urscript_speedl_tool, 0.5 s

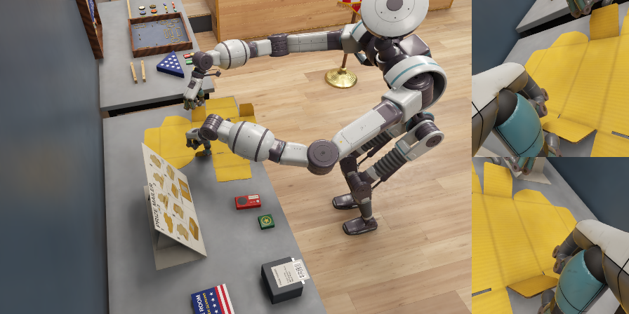R -235 1241 1518, 1 100 -1, -60 0 -80, 8, tips 24 24 133, 30 52 80, 8 54 93. L -195 1240 1219, 0 100 0, 80 0 -60, 8, tips 23 -24 133, 30 -52 80, 8 -54 93. Base. Camera 1303, -1 72 69, 100 2 0

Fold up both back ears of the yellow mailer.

speedl(in_tool([0.026, 0.029, -0.031, -0.51, 0.00, 0.01]), a=5) # right
rq_move(240) # right
set_thumb([0.000, 0.000, 0.000]) # right
set_index([0.000, 0.000, 0.000]) # right
set_middle([0.000, 0.000, 0.000]) # right
speedl(in_tool([0.027, -0.030, -0.030, 0.50, 0.00, 0.00]), a=5) # left
rq_move(240) # left
set_thumb([0.000, 0.000, 0.000]) # left
set_index([0.000, 0.000, 0.000]) # left
set_middle([0.000, 0.000, 0.000]) # left
set_base([0.000, 0.000, 0.000])
